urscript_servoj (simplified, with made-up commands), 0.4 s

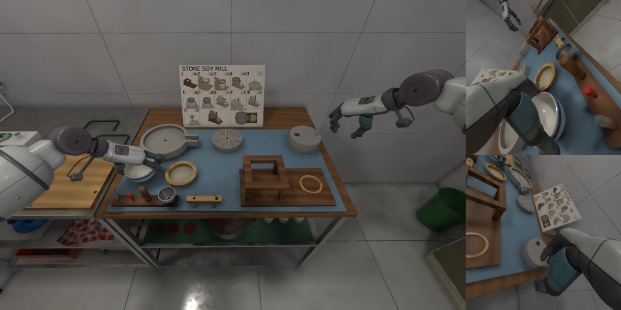R joints 110 71 -94 98 92 -43 -30, 761 -415 185, 20 -16 -97, 64 77 1, 46, tips 22 25 153, 30 91 155, 6 92 155. L joints 52 63 -36 103 87 -54 -62, 685 355 57, 33 7 -94, -23 97 0, 112, tips 22 13 151, 30 -122 156, 5 -115 154. Torso joints 471. Base. Head 0 46. Camera 201 0 633, 70 0 -72, 0 -100 0
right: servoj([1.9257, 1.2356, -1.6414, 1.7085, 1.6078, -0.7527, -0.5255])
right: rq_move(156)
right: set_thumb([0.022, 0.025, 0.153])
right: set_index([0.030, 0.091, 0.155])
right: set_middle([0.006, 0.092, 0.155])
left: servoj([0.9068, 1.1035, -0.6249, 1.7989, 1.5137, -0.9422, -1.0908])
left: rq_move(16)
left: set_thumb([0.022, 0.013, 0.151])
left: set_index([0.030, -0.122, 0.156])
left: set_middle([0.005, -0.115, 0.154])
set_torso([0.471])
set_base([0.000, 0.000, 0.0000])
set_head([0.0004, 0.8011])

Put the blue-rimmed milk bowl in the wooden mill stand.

right: servoj([1.9253, 1.2354, -1.6413, 1.7074, 1.6091, -0.7524, -0.5270])
right: set_thumb([0.022, 0.024, 0.153])
left: servoj([0.9733, 1.0780, -0.6271, 1.8671, 1.5013, -1.0223, -1.0347])
left: rq_move(48)
left: set_thumb([0.021, 0.000, 0.154])
left: set_index([0.030, -0.113, 0.158])
left: set_middle([0.006, -0.104, 0.153])
set_base([0.000, 0.000, 0.0001])
